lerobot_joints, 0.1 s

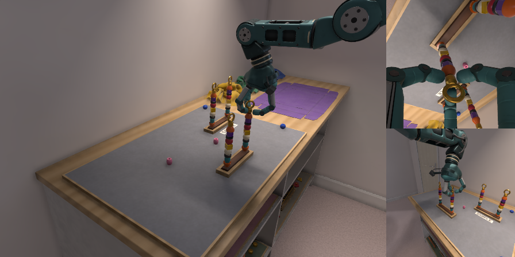R joints 2 47 39 -7 -113 -15, 592 -23 171, 21 4 -98, 96 19 21, 20, tips 0 -18 137, 16 9 136, -16 9 136. Torso joints 836. Base. Camera 259 738 510, 52 -73 -44, -81 -59 2
{"j1.pos": 2.0, "j2.pos": 47.1, "j3.pos": 39.1, "j4.pos": -6.8, "j5.pos": -113.3, "j6.pos": -14.7, "grip.pos": 14, "thumb_x.pos": 0.0, "thumb_y.pos": -18.3, "thumb_z.pos": 136.6, "index_x.pos": 16.1, "index_y.pos": 9.3, "index_z.pos": 136.4, "middle_x.pos": -15.9, "middle_y.pos": 9.2, "middle_z.pos": 136.3, "t1.pos": 836.2, "forward.pos": 0.0, "left.pos": 0.0, "turn_left.pos": 0.0}

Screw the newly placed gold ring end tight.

{"j1.pos": 0.9, "j2.pos": 45.3, "j3.pos": 42.6, "j4.pos": -18.6, "j5.pos": -108.9, "j6.pos": -43.1, "grip.pos": 14, "thumb_x.pos": 0.0, "thumb_y.pos": -18.2, "thumb_z.pos": 136.6, "index_x.pos": 16.4, "index_y.pos": 9.3, "index_z.pos": 136.5, "middle_x.pos": -16.3, "middle_y.pos": 8.8, "middle_z.pos": 136.4, "t1.pos": 836.1, "forward.pos": 0.1, "left.pos": 0.0, "turn_left.pos": 0.0}
